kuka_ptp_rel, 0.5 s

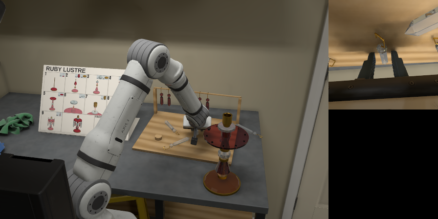R joints 30 36 109 100 24 -126, 673 -241 850, 70 6 -71, -7 100 1, 30. Torso joints 426. Camera -516 -348 1607, 85 18 -49, 20 -98 -2

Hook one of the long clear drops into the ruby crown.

PTP_REL {A1 -0.08, A2 0.12, A3 -0.08, A4 -0.05, A5 -0.07, A6 0.04}
GRIP(0.0)
